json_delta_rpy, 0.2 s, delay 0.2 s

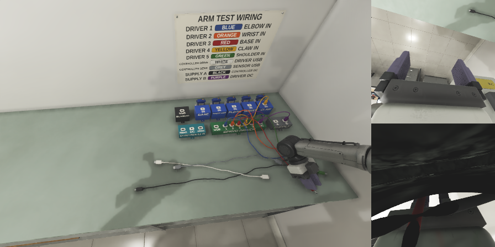R 313 -552 849, -82 -32 -46, 36 -93 0, 22. L 311 366 1219, 0 0 -100, 0 -100 0, 94. Base. Head -10 52. Camera 234 -13 1469, 61 -11 -79, -17 -98 0

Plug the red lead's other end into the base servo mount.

{"right": {"grip": 0.00}}
